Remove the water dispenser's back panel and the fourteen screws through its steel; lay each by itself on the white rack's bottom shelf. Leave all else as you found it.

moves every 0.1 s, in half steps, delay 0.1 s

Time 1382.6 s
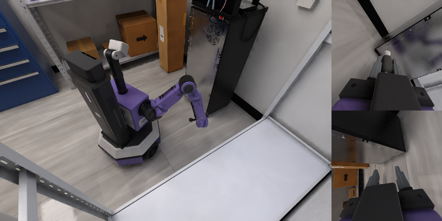C549 R570755465523550583539574445047e527649429 L504799560586505551541434437029e384755536

L500498500621506572500
L500498500619506571500e500498503
L500498500620506569500
L500500500620508569500e503500500
L502500501617506567500
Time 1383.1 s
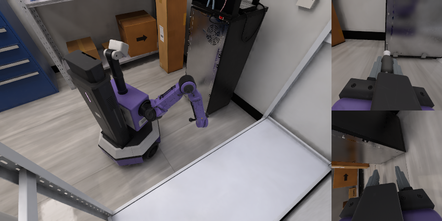C549 R570755465523550583539574445047e526649429 L504799560586506551549524416029e384755537

L503498502595506556500
L506500505570504540500
L505498504540502524500
hold
hold
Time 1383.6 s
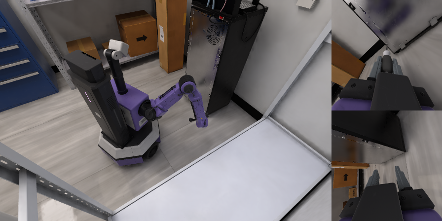C549 R570754465523550583539574445047e527649429 L504799561586505551528579446029e385754538

hold
hold
L503500502500500500500
L503500502494500495500
L505500504460498476500e501504496
L506498505422496454500
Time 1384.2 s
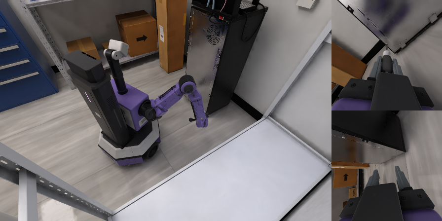C549 R570755465523550583539574445047e527649429 L504799561585505552526582449029e385754538

L506498505391494436500e499504494
L506498505377494428500e501504496
L506498505370494424500e501504496
L506498505368494423500e502502497
L506498505368492423500e502502497
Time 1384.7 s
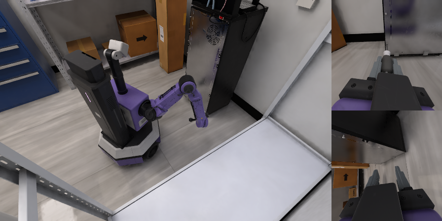C549 R570755465523550583539574445047e526649429 L504799561586505551550512414029e385755537

L506496505367492421500e502502497
L506498505367492421500e502502497
L506496505367492421500e502502497
L506498505368492423500e502500497
L506498505368492423500e502500497
